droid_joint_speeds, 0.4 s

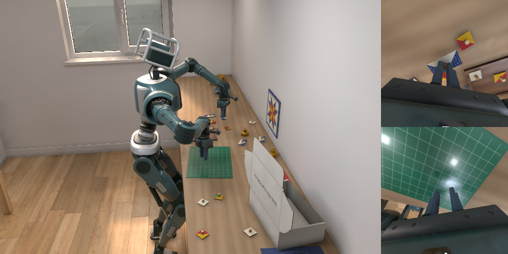R joints 96 72 -117 143 -106 76 42, 269 -248 69, 0 0 -100, 50 -87 0, 24. L joints 103 53 -121 101 -86 69 10, 457 283 71, 0 0 -100, -58 -82 0, 10. Torso joints 399. Base. Camera 126 -1837 1026, 4 90 -44, 100 -6 -3

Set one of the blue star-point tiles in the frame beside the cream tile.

[0.06, 1.02, 0.04, -0.18, 0.05, 0.10, -1.40, 0.78, -0.01, -0.23, 0.04, 0.64, -0.23, -0.03, 0.76, 1.00, 0.002, 0.000, 0.000, 0.000]
